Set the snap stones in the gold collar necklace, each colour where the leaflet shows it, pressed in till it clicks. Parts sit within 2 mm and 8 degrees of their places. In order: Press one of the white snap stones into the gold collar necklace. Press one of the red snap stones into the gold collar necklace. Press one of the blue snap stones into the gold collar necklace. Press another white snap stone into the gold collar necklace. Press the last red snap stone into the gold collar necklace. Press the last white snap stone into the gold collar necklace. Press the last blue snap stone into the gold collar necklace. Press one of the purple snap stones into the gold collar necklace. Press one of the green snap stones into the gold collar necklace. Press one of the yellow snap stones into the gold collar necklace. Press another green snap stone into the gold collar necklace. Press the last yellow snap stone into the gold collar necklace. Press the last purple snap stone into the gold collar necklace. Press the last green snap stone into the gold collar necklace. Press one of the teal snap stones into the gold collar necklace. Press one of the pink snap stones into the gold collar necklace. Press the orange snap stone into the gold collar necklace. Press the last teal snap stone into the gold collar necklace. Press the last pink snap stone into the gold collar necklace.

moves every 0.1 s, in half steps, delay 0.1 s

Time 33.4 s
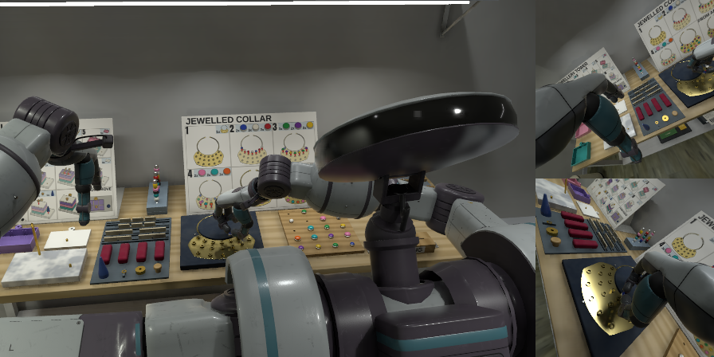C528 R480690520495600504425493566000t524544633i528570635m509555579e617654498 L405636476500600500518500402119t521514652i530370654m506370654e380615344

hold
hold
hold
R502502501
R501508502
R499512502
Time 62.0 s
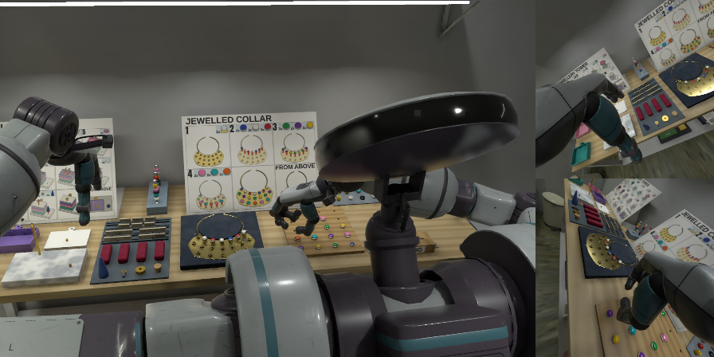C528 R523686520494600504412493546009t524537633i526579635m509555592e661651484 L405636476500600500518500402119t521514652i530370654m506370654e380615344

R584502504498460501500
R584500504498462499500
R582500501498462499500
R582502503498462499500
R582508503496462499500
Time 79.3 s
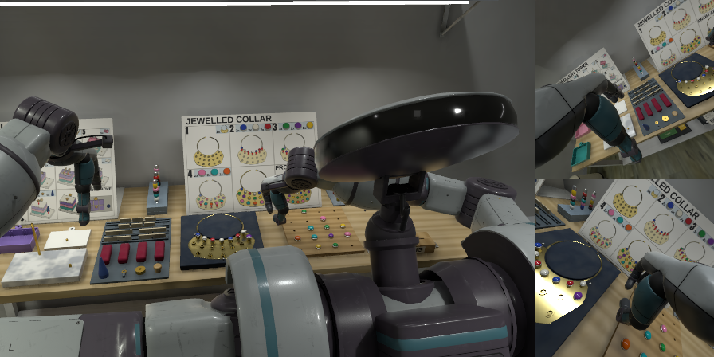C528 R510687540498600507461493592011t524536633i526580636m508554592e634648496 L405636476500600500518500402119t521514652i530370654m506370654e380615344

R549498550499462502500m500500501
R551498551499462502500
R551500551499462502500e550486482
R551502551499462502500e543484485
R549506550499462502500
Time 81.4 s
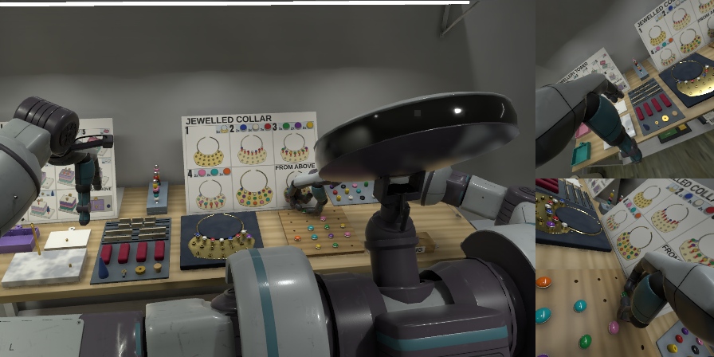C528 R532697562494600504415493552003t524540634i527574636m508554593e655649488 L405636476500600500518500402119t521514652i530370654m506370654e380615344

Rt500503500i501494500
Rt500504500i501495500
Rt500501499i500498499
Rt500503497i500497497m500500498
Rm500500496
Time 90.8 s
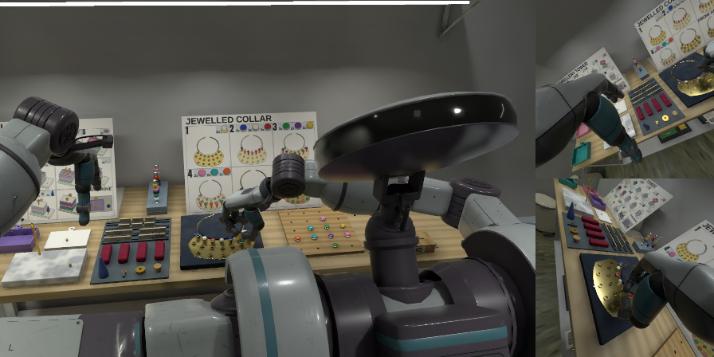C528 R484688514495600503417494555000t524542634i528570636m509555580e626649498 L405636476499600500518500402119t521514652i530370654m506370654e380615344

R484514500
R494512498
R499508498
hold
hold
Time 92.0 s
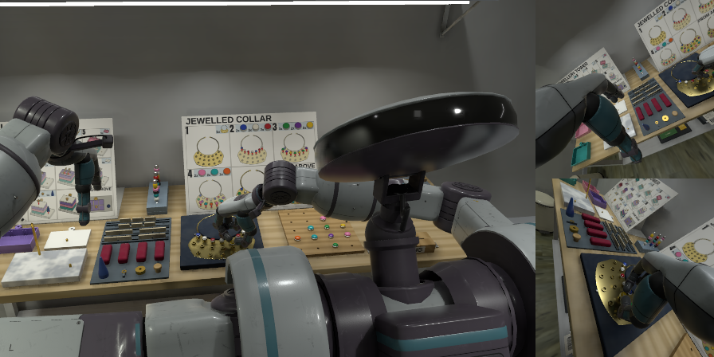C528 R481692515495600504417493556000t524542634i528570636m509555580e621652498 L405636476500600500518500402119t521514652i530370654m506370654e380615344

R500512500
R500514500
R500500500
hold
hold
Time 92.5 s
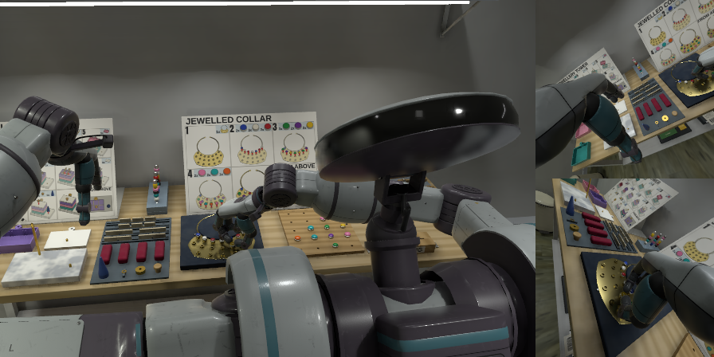C528 R481694514494600504418493556000t524542634i528570636m509555580e621653498 L405636476499600500518500402119t521514652i530370654m506370654e380615344

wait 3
R500498500t501505498i500496498
R500494500t500501500i500499500
R500482500t500499500i500501500
R504472499
R529468501t500497500i500505500m500499503
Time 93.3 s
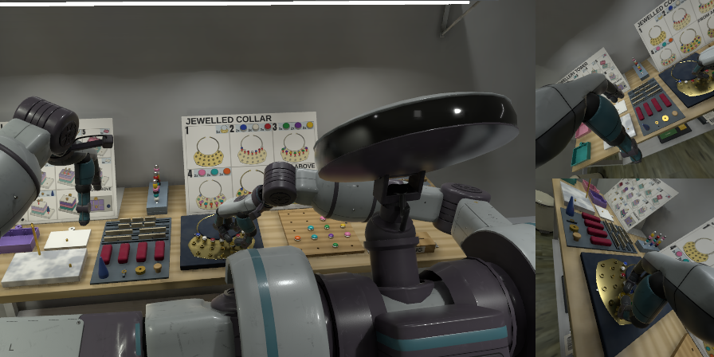C528 R481693515495600504417493556000t524542634i528570636m509555580e621653498 L405636476500600500518500402119t521514652i530370654m506370654e380615344

R557472505500502500500t500495500i499508500m500500507
R585480506499504502500t500493500i498509499m500498509e583486485
R604490507500504500500t500495499m500500508e599488477
R612496507500506500500t500499499m500500506e606490468
R612500507498506499500t500501500m500501504e607492462
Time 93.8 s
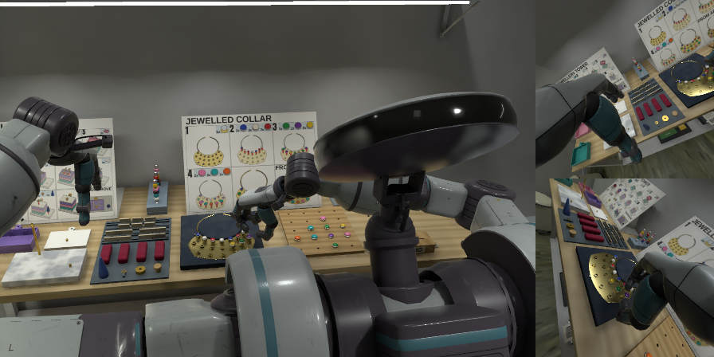C528 R497686516494600505419492558011t524535634i526579635m509554589e637649495 L405636476500600500518500402119t521514652i530370654m506370654e380615344

R610502507498504499500e604492458
R611502509498504499500e602490453
R611500509498504499500e601486448
R610500509498504499500e598484443
R606502508498506499500e590484441
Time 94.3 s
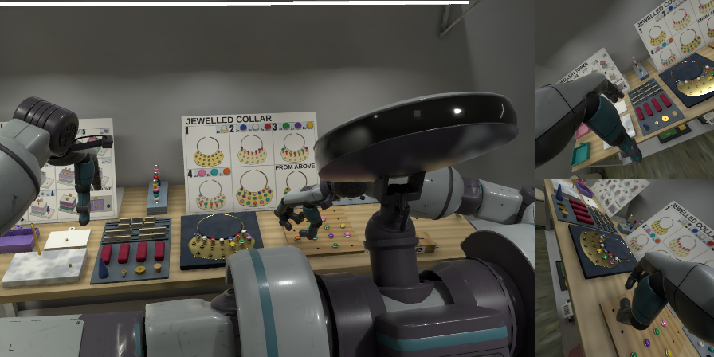C528 R526686518494600505421492561011t524536633i526580635m509555592e664647483 L405636476500600500518500402119t521514652i530370654m506370654e380615344

R598506505e580486441
R581516505501504498500e563492449
R561522504e548496459
R536526503498502499500
R518524503
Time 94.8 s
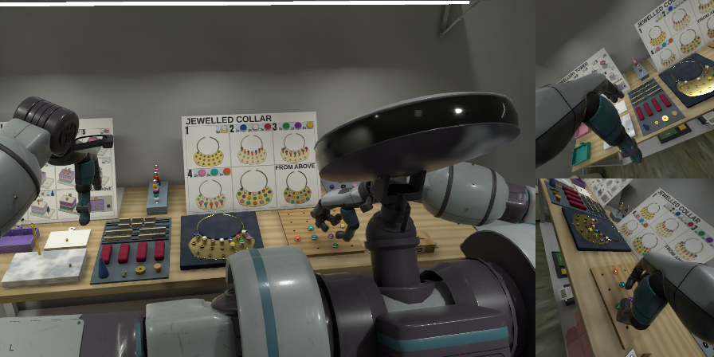C528 R549689519494600505424492564011t524536633i526580635m509555592e683644469 L405636476500600500518500402119t521514652i530370654m506370654e380615344

R506518502
R502512501
hold
hold
R498500499
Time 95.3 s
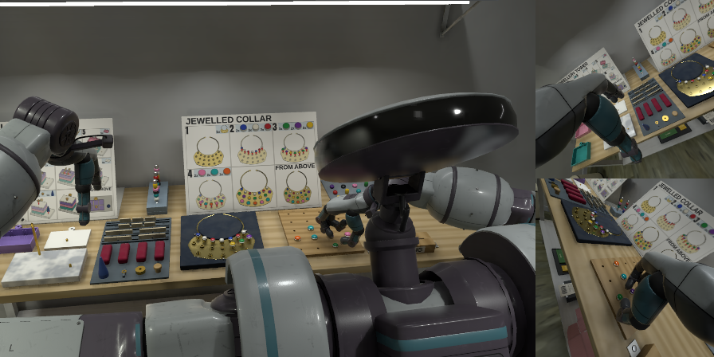C528 R552693519494600504424493565011t524536633i526580635m509555592e685646467 L405636476500600500518500402119t521514652i530370654m506370654e380615344

hold
hold
hold
R499514498t500503500i500497500
R497526497501500498500t500505500i500495500
R497524497
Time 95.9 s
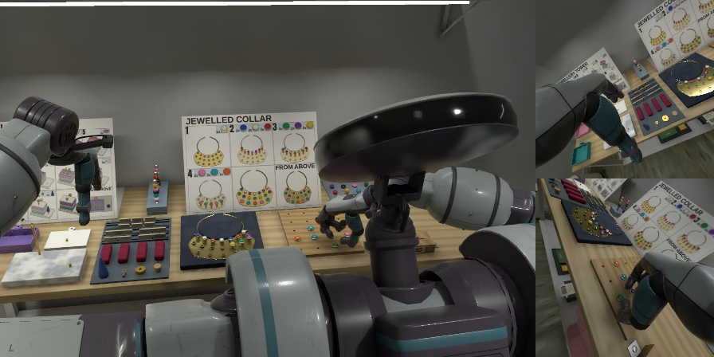C528 R551694519494600504424493565010t524536633i526580635m509555592e685646467 L405636476500600500518500402119t521514652i530370654m506370654e380615344

R500510500i500495500
R500502500t500502500i500495500
Rt500502500i500495500
R500500500t500503500i500495500
Rt500504500i500495500
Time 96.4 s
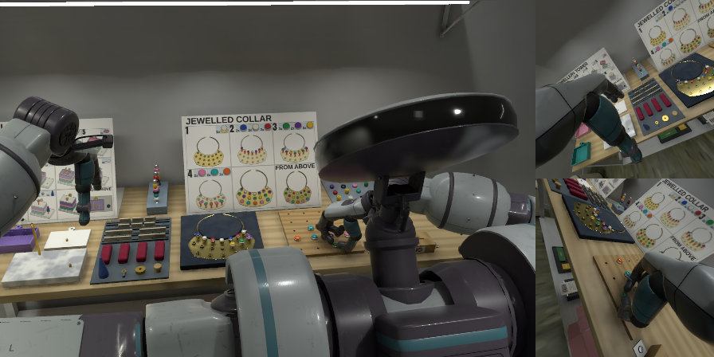C528 R551697519495600504424493565001t524542634i527572635m509555592e684648467 L405636476500600500518500402119t521514652i530370654m506370654e380615344

Rt500500499i500499499
Rt501503498i501497498m500500499
Rt501506496i501494496m500499496
Rt501507497
R500498500t501508497i501493497m500500496
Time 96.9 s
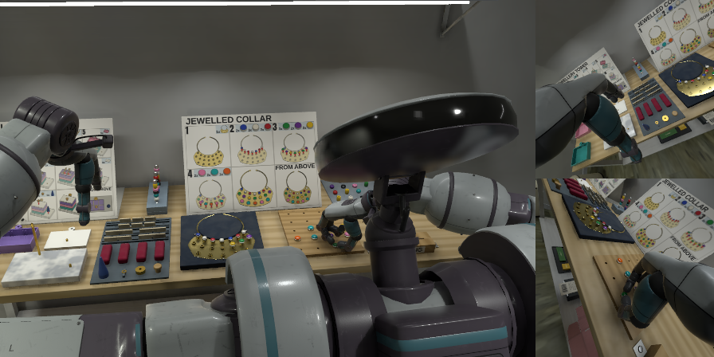C528 R551697519495600504424493565000t524542633i527571636m509554591e684648467 L405636476500600500518500402119t521514652i530370654m506370654e380615344

R500486500m500500496
R494472498m500500496
R472458497m500500496
R443454495e458488543
R413466493m500500496e430496560
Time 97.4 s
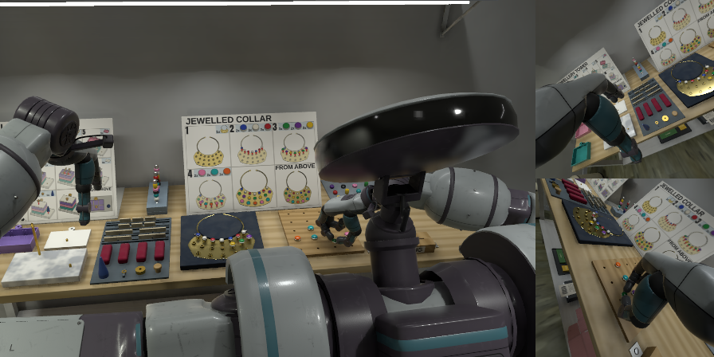C528 R549692519495600505424493565000t524542634i527571636m509554584e683646469 L406636476499600500518500402119t521514652i530370654m506370654e380615344

R392482492e409508569
R383494489e397518568
R380496491i501492496m500501498e394518563
R381498489502498501500e390516555
R381502489e390514549
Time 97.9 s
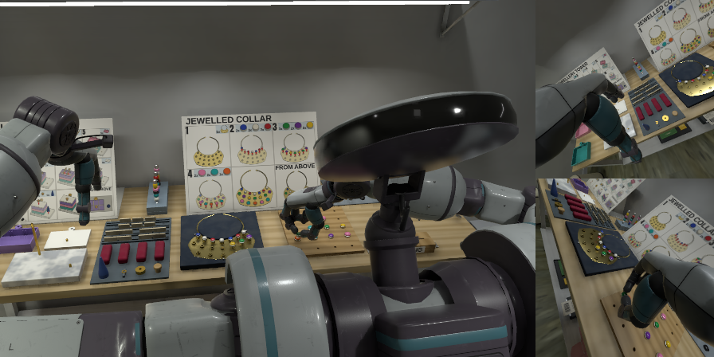C528 R522687516495600504424494565000t524542634i527571636m509554580e660648486 L405636476499600500518500402119t521514652i530370654m506370654e380615344

R383500489e389512543
R383500489e386510538
R387500488e388508530
R393502490e394506524
R409504492e411506516
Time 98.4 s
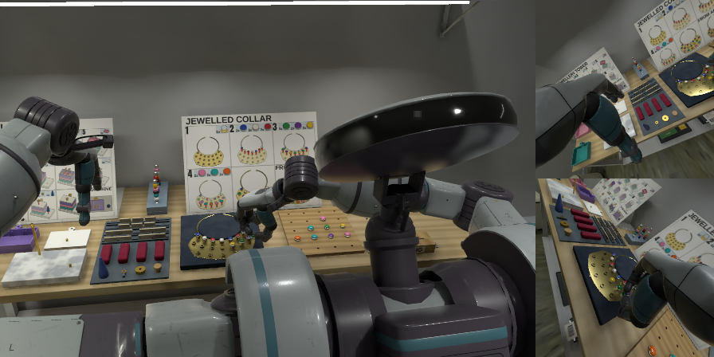C528 R492687514495600504423494564000t524542634i527570636m509555579e630651497 L405636476499600500518500402119t521514652i530370654m506370654e380615344

R427508493e430508508
R452512495e456508503
R470516496
R488514499501500502500
R498510501
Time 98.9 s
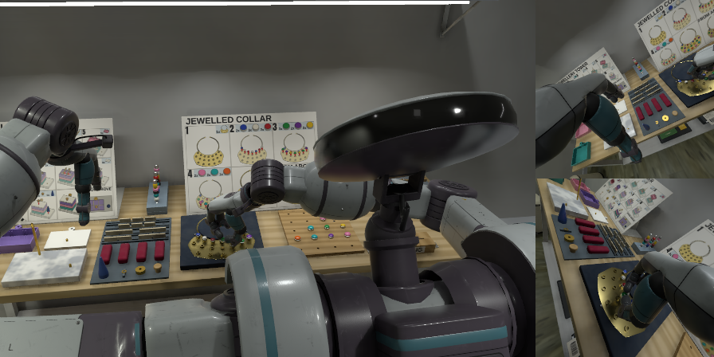C528 R475689512495600505423494564000t524542634i527570636m509555579e613652499 L405636476499600500518500402119t521514652i530370654m506370654e380615344

R501506502
hold
hold
hold
R500504500
R500508500500502500500
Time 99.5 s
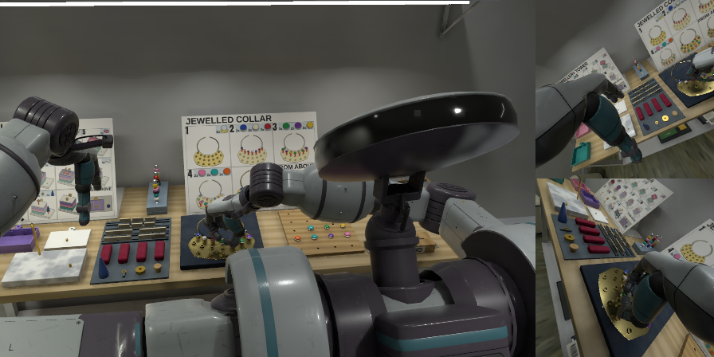C528 R474691512494600505423493564000t524542634i527570636m509555579e613653499 L405636476500600500518500402119t521514652i530370654m506370654e380615344

R500510500
R500510500
R500512500
R500514500
R500512500
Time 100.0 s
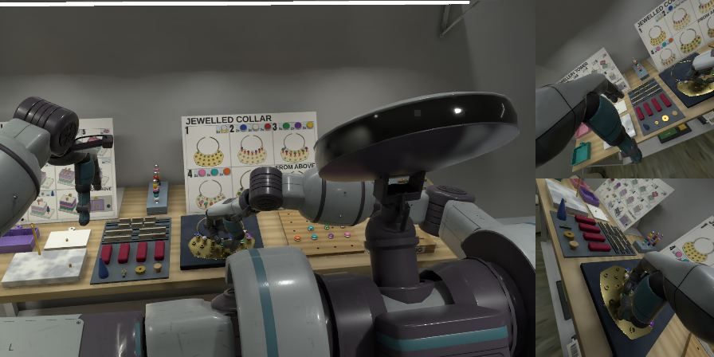C528 R474693512495600505424493565000t524542634i527570636m509555579e613655498 L405636476500600500518500402119t521514652i530370654m506370654e380615344

R500514500
R500516500
R500500500
hold
hold
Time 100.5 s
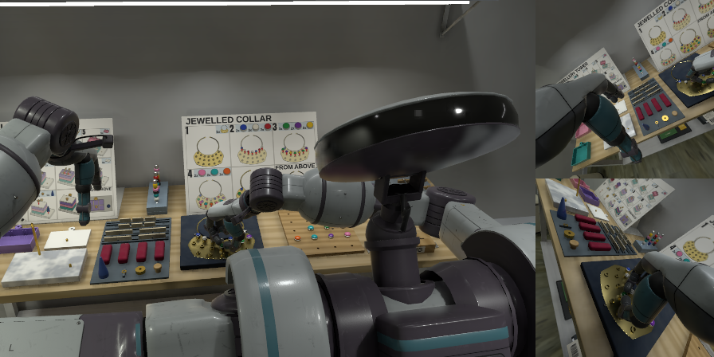C528 R474693512494600505424493565000t524542634i527570636m509555579e613656498 L405636476500600500518500402119t521514652i530370654m506370654e380615344

hold
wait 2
R500500500t501505498i501495498
R500496500t500501499i500499499
R500484500t500499500i500501500
R504472501
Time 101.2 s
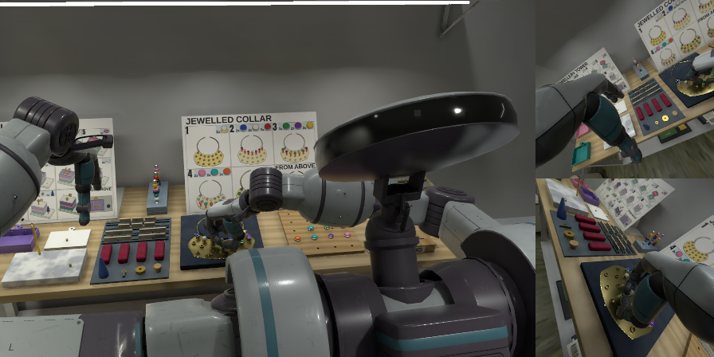C528 R474693512495600505424493565000t524542634i527570636m509555579e613655498 L405636476500600500518500402119t521514652i530370654m506370654e380615344

R527468507500502500500t500498500i500503500m500500502
R553472518500504500500t500495500i499507500m500499507e550482499
R577480529500506500500t500492500i499509499m500500507e572484494
R592490535498506499500t500495500m500500508e588488488
R602498536498506499500t500498500m500500507e596494480
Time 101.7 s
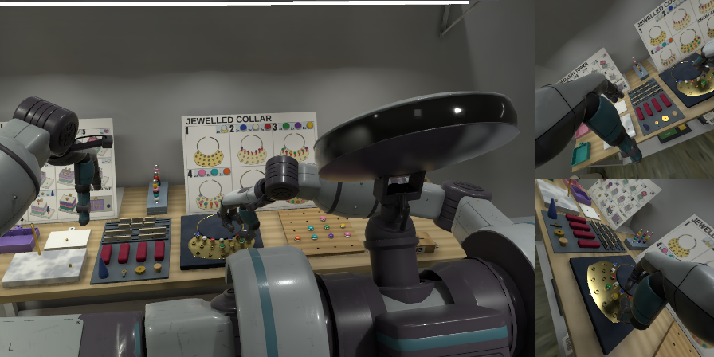C528 R486687516495600505426492567010t524536634i526578635m509555586e621652498 L405636476500600500518500402119t521514652i530370654m506370654e380615344

R604498538500508500500e597494476
R602500536500508500500m500500503e594494473
R602502536498508499500e591492470
R602500538498506499500e588490466
R604500538498506499500e585488463
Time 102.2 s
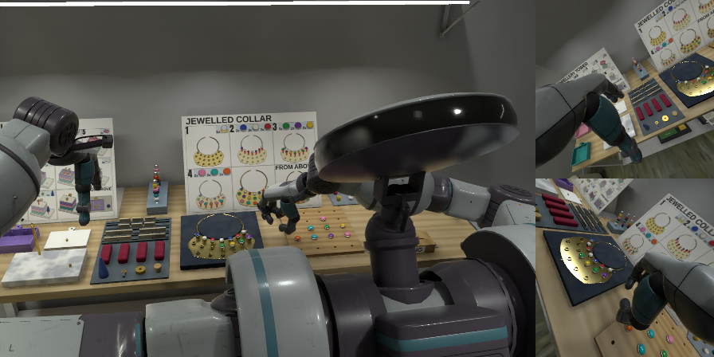C528 R513687526495600505431492572011t524535634i526580635m509554592e646650492 L405636476500600500518500402119t521514652i530370654m506370654e380615344

R602500536500508500500e583488460
R602500536500508500500m500500501e579486459
R602500538500508500500e576486456
R602500538499506498500e572486455
R596504534498506499500e566484455
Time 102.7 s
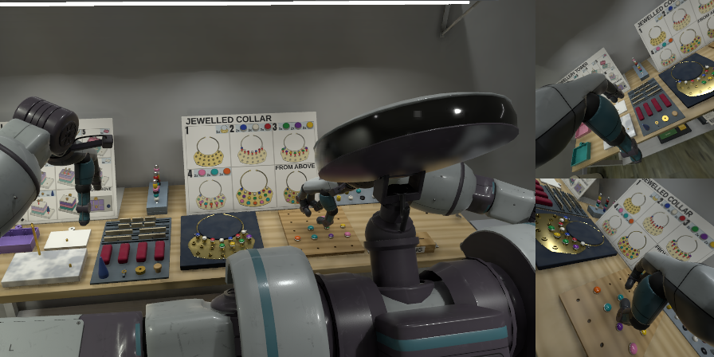C528 R540687536495600506435492576011t524535634i526580635m509554593e668647481 L405636476500600500518500402119t521514652i530370654m506370654e380615344

R589506532500506500500
R574514526500506500500
R557520519
R534524513
R517524507501502498500
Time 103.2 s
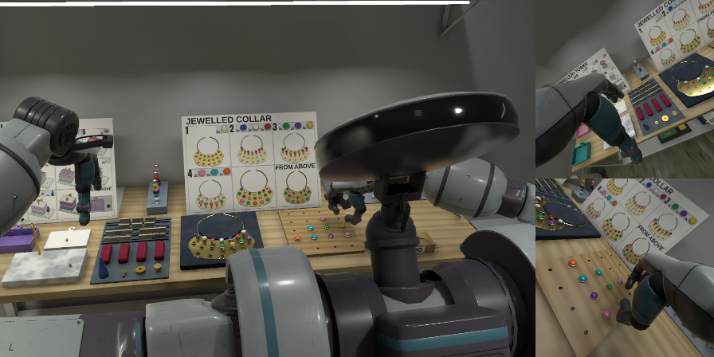C528 R559690542495600505438493578011t524535634i526580635m509554593e682645471 L405636476500600500518500402119t521514652i530370654m506370654e380615344

R505518503
R500512500
R500506500
hold
hold
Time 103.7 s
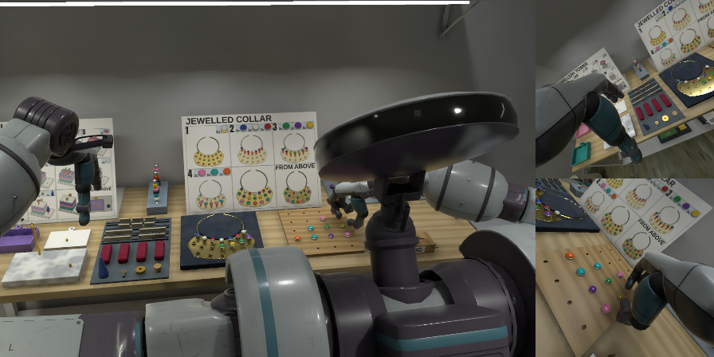C528 R560693543496600505439493579011t524535634i526580635m509554593e683646469 L405636476500600500518500402119t521514652i530370654m506370654e380615344

hold
R496514499t500503500i500497501
R494526498t500505500i500495501
R496524499
R499510502i501494500
Rt500502500i501494500
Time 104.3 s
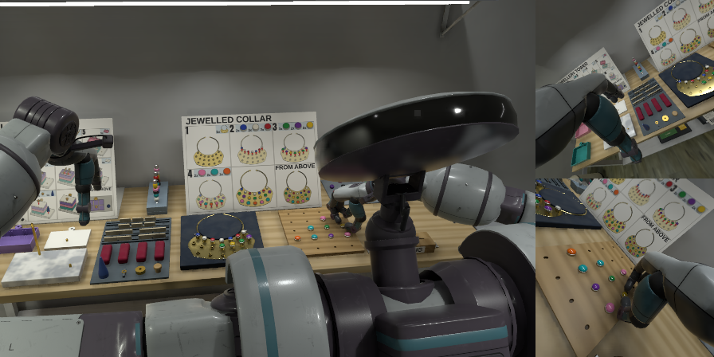C528 R560697543496600505439493579005t524540634i526576636m509554593e682648469 L405636476500600500518500402119t521514652i530370654m506370654e380615344

Rt500502500i501494500
Rt500503500i500494500
Rt500499499i500499499
Rt501502498i501497497m500500499
Rt501503498i501497497m500500496
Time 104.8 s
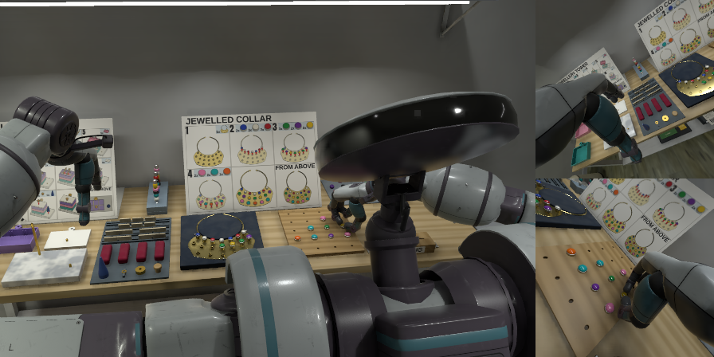C528 R560697543496600505439493579001t524541633i527570636m509554593e682648469 L405636476500600500518500402119t521514652i530370654m506370654e380615344

Rt501504499i501496499
Rt501505499i501496499m500500496
R500498500t501505498i501495498m500500496
R498488499t501506497i501494497m500500496
R495474497t501507497i501493497m500500496
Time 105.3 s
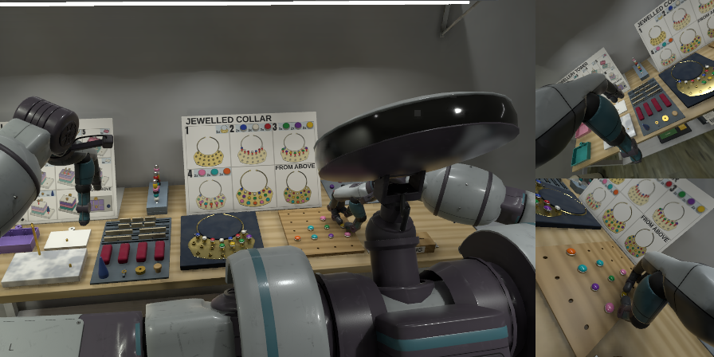C528 R560697543496600505439493579000t524541633i528570636m509554587e682648469 L405636476500600500518500402119t521514652i530370654m506370654e380615344

R475458491e487480517
R452452485t501508497i501492496m500500496
R424462476
R403478468m500500496
R391492465e422514554
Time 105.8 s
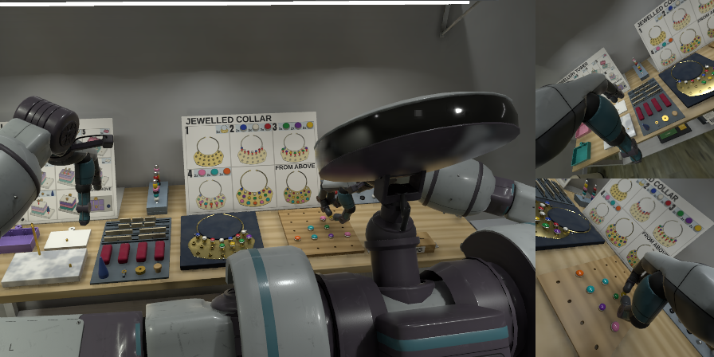C528 R548687539496600505439493579000t524541634i527569636m509555582e677646475 L405636476499600500518500402119t521514652i530370654m506370654e380615344

R389498464m500501498e418512553
R391500465e412514549
R391500465e409514546
R391500465e404514543
R390500462e400512540
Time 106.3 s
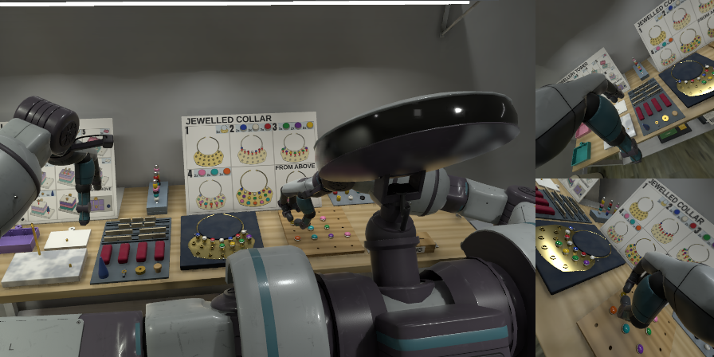C528 R520687530496600505439493579001t524541634i527569636m509555579e655649488 L405636476499600500518500402119t521514652i530370654m506370654e380615344

R390500462e399510535
R392500463e397508530
R392500463e394508525
R391500465e393506521
R395500466e396506516
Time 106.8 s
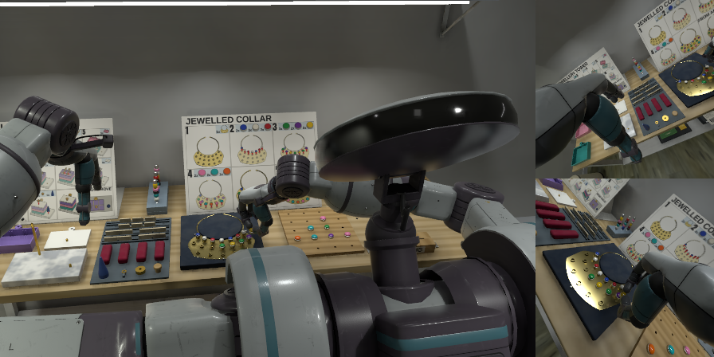C528 R491687520496600505439494579001t524541634i527569636m509555579e628652497 L405636476499600500518500402119t521514652i530370654m506370654e380615344

R403502468502502501500e404504512
R417506471e418504505
R433508478e435506501
R456510486e461510498
R476516489e478510498
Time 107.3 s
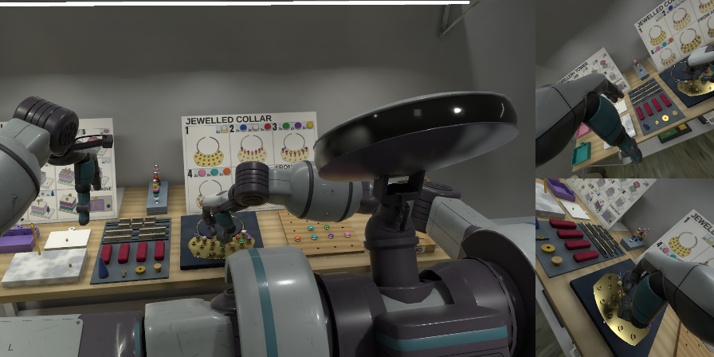C528 R470688513496600505440493579001t524542634i527569636m509555579e604653499 L405636476499600500518500402119t521514652i530370654m506370654e380615344

R488514497
R496510499
R500504500499500502500
hold
hold
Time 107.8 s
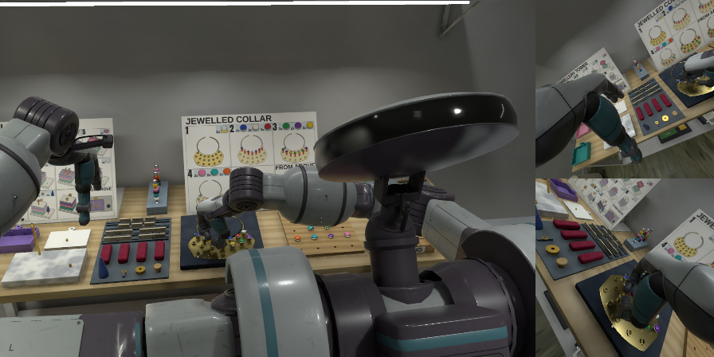C528 R467690512495600506440493579001t524542634i527569636m509555579e601655499 L405636476500600500518500402119t521514652i530370654m506370654e380615344

hold
R502504501
R502508501500498500500
R503510503
R501510502
R500512500
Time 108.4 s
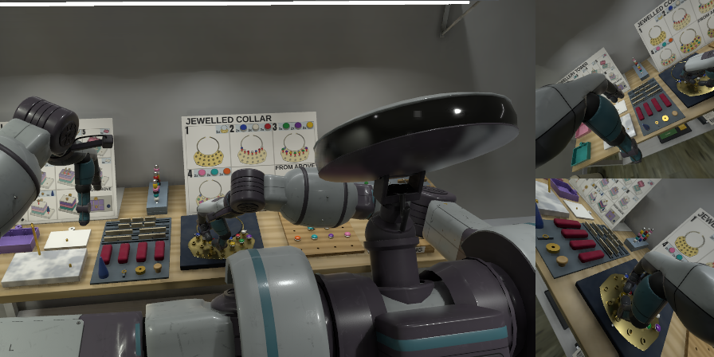C528 R468692512495600505439493579001t524542634i527569636m509555579e602655499 L405636476500600500518500402119t521514652i530370654m506370654e380615344

R501512498
R500512500
R500514500
R500500500
hold
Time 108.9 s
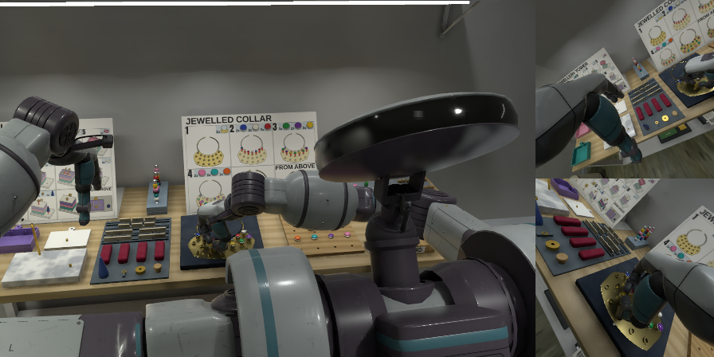C528 R468694512495600506439492579001t524542633i527569636m509555579e602657498 L405636476499600500518500402119t521514652i530370654m506370654e380615344

hold
hold
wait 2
R500498500t500507497i501493497
R500494500t500503499i501497499
R500482500t500499500i500501500
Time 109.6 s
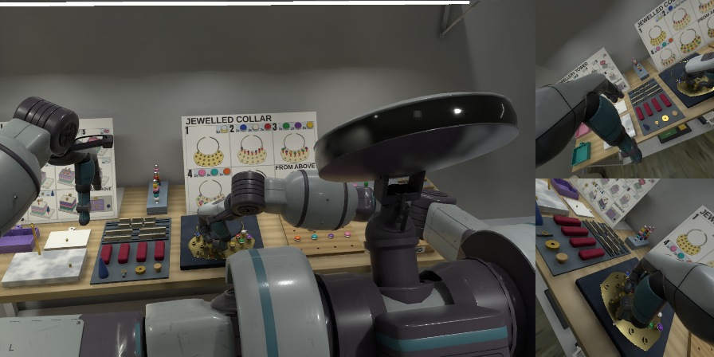C528 R468693512495600505439493579000t524542634i527569636m509555579e602657498 L405636476500600500518500402119t521514652i530370654m506370654e380615344

R506472502
R530468506501502498500t500497500i499504500m500499503
R559472512501504498500t500495500i499508500m500499507e551482503
R586480519500508500500t500492500i499510499m500498509e579486500
R603490523500508500500t500495500m500499509e595494494
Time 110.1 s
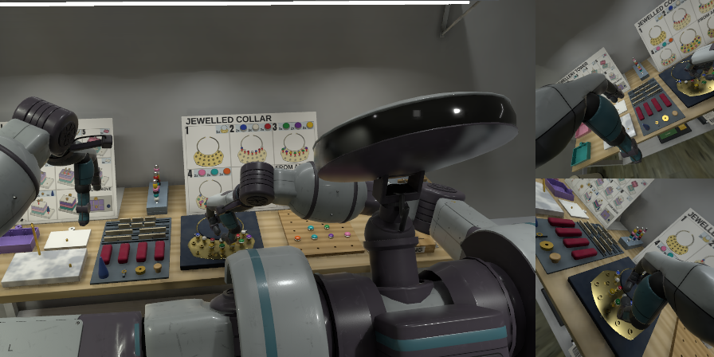C528 R476687514496600506441492580005t524538633i527575636m509554584e607654499 L405636476500600500518500402119t521514652i530370654m506370654e380615344

R612498524498508499500t500498500m500500506e603498488
R612500524498510499500t500501500m500501504e604496482
R612500524498510499500e601496477
R610500523499508498500e600494473
R610500523499508498500m500500501e599492469
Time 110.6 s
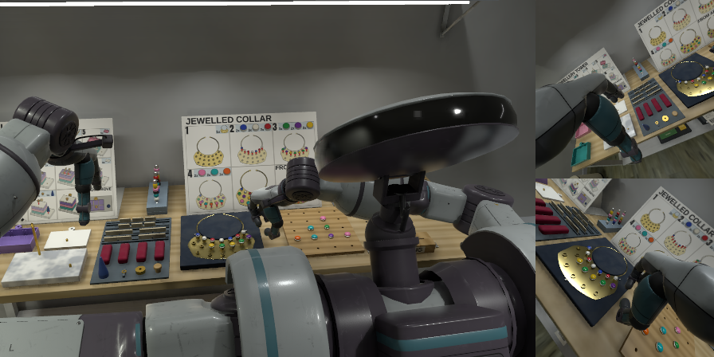C528 R505686520496600506447492585011t524535633i526580635m509554592e633653495 L405636476500600500518500402119t521514652i530370654m506370654e380615344

R610500523501510498500e599490464
R612502524500510500500e598490460
R610500523498510499500e597488455
R606502522498508499500e589488453
R598506522501508498500e581488453
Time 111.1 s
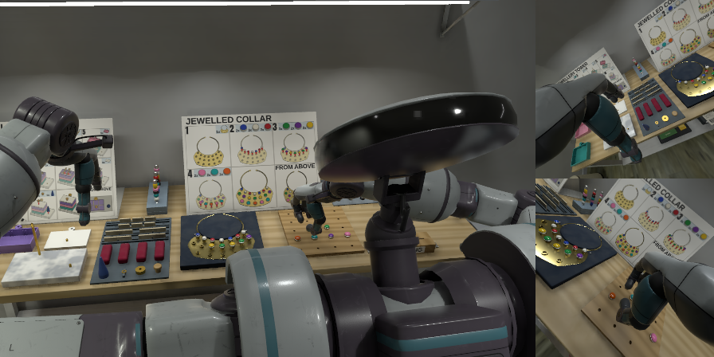C528 R533686526496600506455493589011t524536633i526580635m509554593e659651485 L405636476500600500518500402119t521514652i530370654m506370654e380615344

R582516518499506498500e567494458
R562520515498506499500e549498465
R539524508
R519524505
R506520502
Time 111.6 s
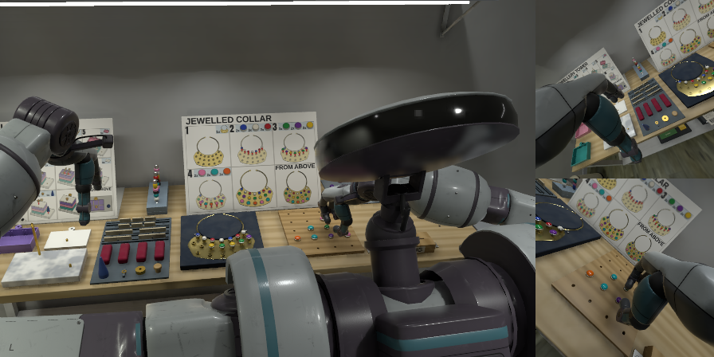C528 R550690530497600506459493591011t524536633i526580635m509554593e675649475 L405636476500600500518500402119t521514652i530370654m506370654e380615344

R502514501
hold
hold
hold
R498514499502500501500t500503500i500497500
R496526499t500505500i500495500
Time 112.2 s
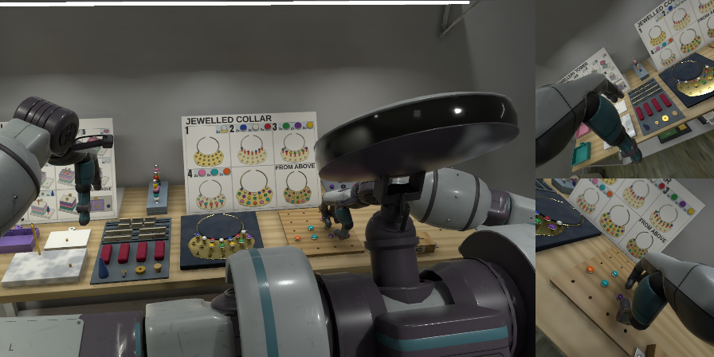C528 R550693530497600506459494591011t524536633i526580635m509554593e675651474 L405636476500600500518500402119t521514652i530370654m506370654e380615344

R496524499
R498512499i501495500
Rt500502500i501495500
Rt500502500i501495500
Rt500503500i500495500
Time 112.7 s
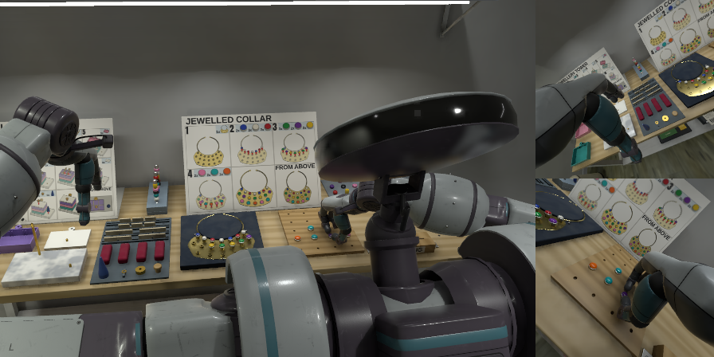C528 R550697530497600507459493591002t524541633i527573635m509554593e675653474 L405636476500600500518500402119t521514652i530370654m506370654e380615344

Rt500504500i500495500
Rt500501499i500499499
Rt501503498i501497498m500500498
Rm500500496
Rt501505498i501495498
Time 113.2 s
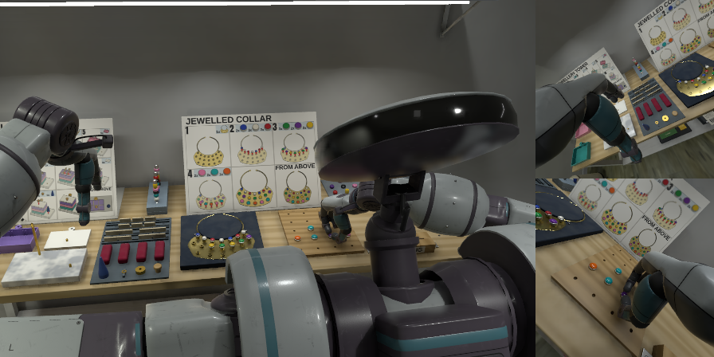C528 R550697530497600507459493591000t524542634i527570635m509554592e675653474 L405636476500600500518500402119t521514652i530370654m506370654e380615344

R500498500m500500496
R500486500t501506498i501494498m500500496
R494470498t501507497i501494497m500500496
R472456495e475482524
R443454489t501508496i501493496m500500496e452484541
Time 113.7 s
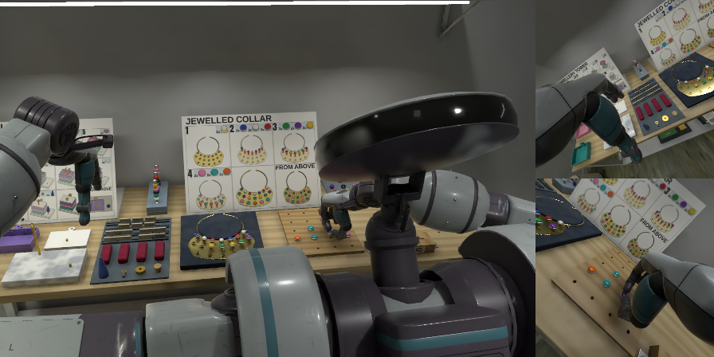C528 R549693530497600507459493591000t524542634i527570636m509554585e675652474 L405636476499600500518500402119t521514652i530370654m506370654e380615344

R413466485e421496556
R393482482i501492496m500500496e402510559
R381494481e389516557
R381498479m500501497e385512552
R381500479e384510546
